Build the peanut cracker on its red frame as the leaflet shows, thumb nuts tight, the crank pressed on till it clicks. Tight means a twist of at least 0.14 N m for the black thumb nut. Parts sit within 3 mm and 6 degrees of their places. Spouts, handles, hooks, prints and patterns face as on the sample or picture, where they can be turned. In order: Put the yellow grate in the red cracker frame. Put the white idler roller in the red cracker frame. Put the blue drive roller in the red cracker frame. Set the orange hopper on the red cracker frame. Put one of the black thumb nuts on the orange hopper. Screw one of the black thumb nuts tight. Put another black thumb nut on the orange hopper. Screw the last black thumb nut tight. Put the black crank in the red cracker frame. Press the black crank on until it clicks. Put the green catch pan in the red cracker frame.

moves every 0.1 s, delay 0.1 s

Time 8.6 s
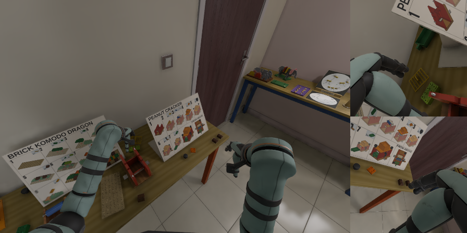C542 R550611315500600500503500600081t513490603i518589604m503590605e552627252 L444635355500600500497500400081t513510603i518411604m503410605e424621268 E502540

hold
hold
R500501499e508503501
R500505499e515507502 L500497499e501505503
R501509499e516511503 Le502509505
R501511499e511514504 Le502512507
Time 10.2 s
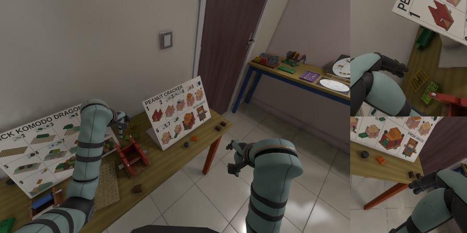C545 R550611309500600498503502600081t513490603i518589604m503590605e557627247 L444614348500600500497500400081t513510603i518411604m503410605e428617272 E502540

Re502503500
R500500498
hold
hold
hold
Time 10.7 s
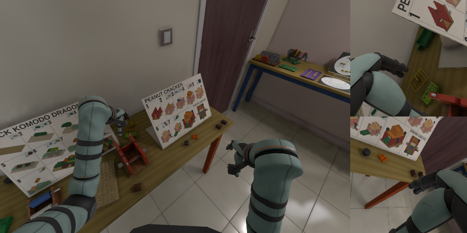C545 R550611308500600497503503600081t513490603i518589604m503590605e557627246 L444612348500600500497500400081t513510603i518411604m503410605e429617272 E502540

L498499503500498499500t500498501i500502501m500502500
L496499508501496499500t500493501i500507501m500508500
L493499515501493498500t500489501i500511501m500512500
L489499522501489496500t500488500i500512500m500512500
L486499529502486495500t500488500i500511500m500512500
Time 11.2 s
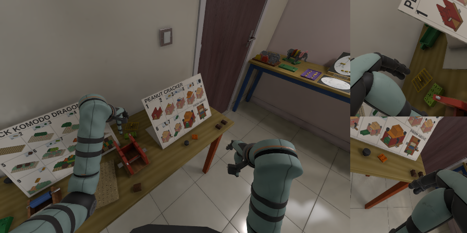C545 R550612308500600497503503600081t513490603i518589604m503590605e557627246 L442612352502600500503500400073t513504605i518419606m503418605e429616274 E502540

L485500533503484495500t500488500i500511500m500512500
L485504533503483495500t500487500i500512500m500512500
L486510531503483495500t500495500i500502500m500501500
L488522524503483495500t501482497i500509499m500505499
L491534518503483495500t500498500i500504500m500504500
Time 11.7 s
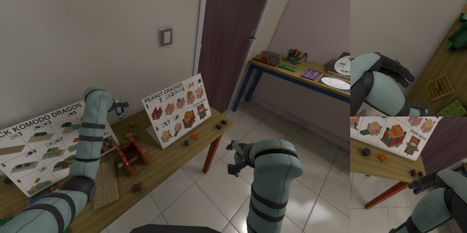C545 R550612308500600497503503600081t513490603i518589604m503590605e557627246 L434615369511599505532502405040t513487605i518435606m503434605e427610282 E502540

L493540515503484494500t500495499i500506499m500504499
L493542513503484495500t501483496i500514497m500509499
L494538511503486496500t500503500i500499500m500501500
L496532508502488496500
L498521505502492497500t499511502
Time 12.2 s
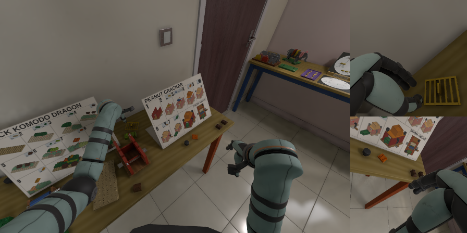C545 R550612308500600497503503600081t513490603i518589604m503590605e557627246 L430635378518597514558501419016t514472602i518446604m504441604e428610281 E502540

L499512503501495499500
L499505500
hold
L500498499501500500500
hold
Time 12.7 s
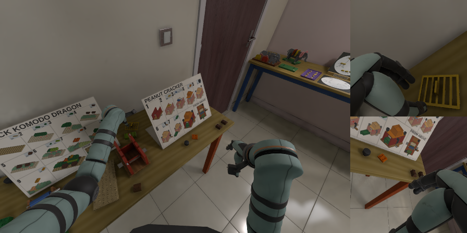C545 R550612308500600497503503600081t513490603i518589604m503590605e557627246 L429643380519597516565500424032t513483604i518438605m503438605e429610281 E502540

hold
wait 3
L501497498
hold
hold
L500498499
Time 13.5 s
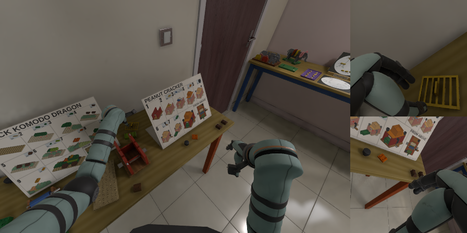C545 R550612308500600497503503600081t513490603i518589604m503590605e557627246 L429642380519597517565500424032t513483604i518438605m503438605e430611281 E502540

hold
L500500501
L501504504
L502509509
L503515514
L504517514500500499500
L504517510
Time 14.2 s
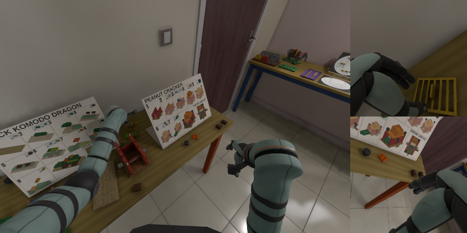C545 R550612308500600497503503600081t513490603i518589604m503590605e557627246 L430648385519597517565500424032t513483604i518438605m503438605e430606286 E502540

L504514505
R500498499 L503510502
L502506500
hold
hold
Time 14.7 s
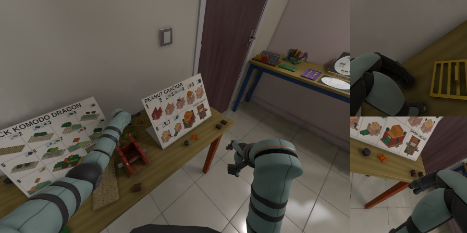C545 R550611308500600497503503600081t513490603i518589604m503590605e557627246 L432655388520597517565499424032t513483604i518438605m503438605e432604288 E502540

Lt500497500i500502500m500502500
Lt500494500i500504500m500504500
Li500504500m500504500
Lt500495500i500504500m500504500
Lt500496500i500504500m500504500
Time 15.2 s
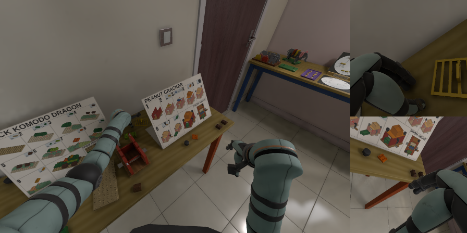C545 R550612308500600497503503600081t513490603i518589604m503590605e557627246 L432655388520597517565500424022t513477604i518443605m504443605e432604288 E502540

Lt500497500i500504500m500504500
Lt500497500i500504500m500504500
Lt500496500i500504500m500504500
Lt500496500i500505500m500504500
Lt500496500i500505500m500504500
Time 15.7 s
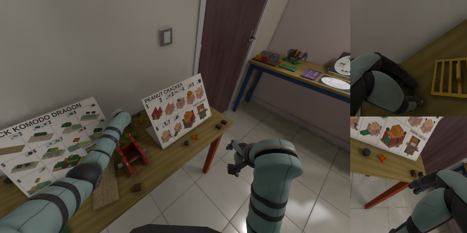C545 R550612308500600497503503600081t513490603i518589604m503590605e557627246 L432655388520597517565500424011t513472604i518449605m504449605e432604288 E502540

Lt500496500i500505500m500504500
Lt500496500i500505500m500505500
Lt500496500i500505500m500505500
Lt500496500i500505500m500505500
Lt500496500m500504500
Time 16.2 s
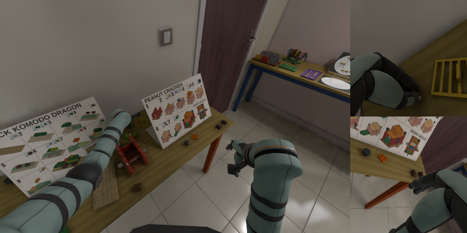C545 R550612308500600497503503600081t513490603i518589604m503590605e557627246 L432655388520597517565500424000t513467605i518455606m504455605e432604288 E502540

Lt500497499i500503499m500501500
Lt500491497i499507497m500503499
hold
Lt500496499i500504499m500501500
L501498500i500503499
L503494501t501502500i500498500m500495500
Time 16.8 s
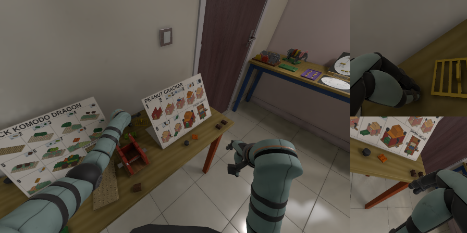C545 R550612308500600497503503600081t513490603i518589604m503590605e557627246 L432655388520597517565500424000t512465604i518457606m503458605e432604289 E502540

L506490502t501511501i500488501m500489501
L509490504t501517500i501483500m500481500
L510491505t500515500i500482500m500485500
L511493505501501500500i500488499m500490500
L511496505501501499500m500496500
